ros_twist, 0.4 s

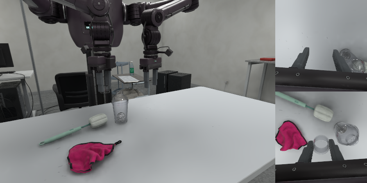R 425 -23 187, 0 -1 -100, -72 69 -1, 37. L 371 198 168, 0 0 -100, 53 -85 0, 56. Base. Camera 1036 -98 336, -91 31 -27, 33 94 -2

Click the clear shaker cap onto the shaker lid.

right_twist: {linear: {x: -0.007, y: 0.047, z: 0.010}, angular: {x: 0.00, y: 0.00, z: 0.00}}
right_gripper: {position: 0.027}
left_twist: {linear: {x: 0.000, y: 0.000, z: 0.000}, angular: {x: 0.00, y: 0.00, z: 0.00}}
left_gripper: {position: 0.056}
cmd_vel: {linear: {x: 0.000, y: 0.000}, angular: {z: 0.000}}
